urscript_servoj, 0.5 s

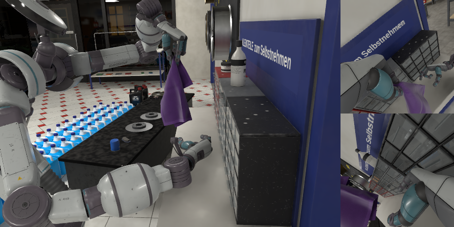R joints 59 42 -38 92 132 -43 8, 732 -79 973, -31 95 -5, 95 31 0, 49, tips 21 11 153, 21 106 155, 9 54 93. L joints 119 39 -60 115 73 -98 55, 664 58 1273, 0 -1 -100, -97 26 0, 0, tips 22 -45 154, 26 -66 156, 9 -56 79. Torso joints 444. Camera 764 -1116 1422, -11 95 -31, 99 10 -5
servoj([1.0256, 0.7321, -0.6665, 1.6032, 2.3037, -0.7460, 0.1424]) # right
rq_move(150) # right
set_thumb([0.021, 0.011, 0.153]) # right
set_index([0.021, 0.106, 0.155]) # right
set_middle([0.009, 0.054, 0.093]) # right
servoj([2.0849, 0.6772, -1.0507, 2.0047, 1.2744, -1.7118, 0.9645]) # left
rq_move(255) # left
set_thumb([0.022, -0.045, 0.154]) # left
set_index([0.026, -0.066, 0.156]) # left
set_middle([0.009, -0.056, 0.079]) # left
set_torso([0.444])

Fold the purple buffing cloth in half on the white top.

servoj([1.0245, 0.7335, -0.6667, 1.6057, 2.3024, -0.7428, 0.1438]) # right
rq_move(151) # right
set_thumb([0.022, 0.010, 0.153]) # right
set_middle([0.009, 0.055, 0.093]) # right
servoj([2.0836, 0.6780, -1.0506, 2.0034, 1.2744, -1.7107, 0.9624]) # left
rq_move(254) # left
set_thumb([0.024, -0.071, 0.144]) # left
set_index([0.029, -0.042, 0.146]) # left
set_middle([0.009, -0.055, 0.079]) # left
